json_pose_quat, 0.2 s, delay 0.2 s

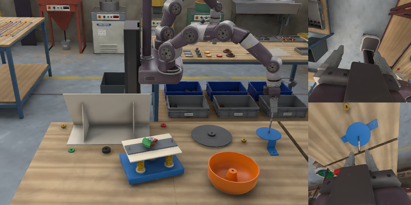R 554 -449 203, 16 -4 -99, 27 96 0, 34. L 400 301 333, 0 0 -100, 0 -100 0, 94. Base. Camera -105 -1801 914, 5 89 -45, 100 -4 2
{"right": {"position": [0.554, -0.449, 0.203], "rotation": [0.083, 0.135, 0.987, -0.011], "gripper": 0.034}, "left": {"position": [0.400, 0.301, 0.333], "rotation": [0.000, -1.000, 0.000, 0.001], "gripper": 0.094}, "base": [0.000, 0.000, 0.000]}

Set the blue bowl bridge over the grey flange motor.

{"right": {"position": [0.554, -0.450, 0.148]}, "left": {"rotation": [0.001, -1.000, 0.000, 0.000]}}
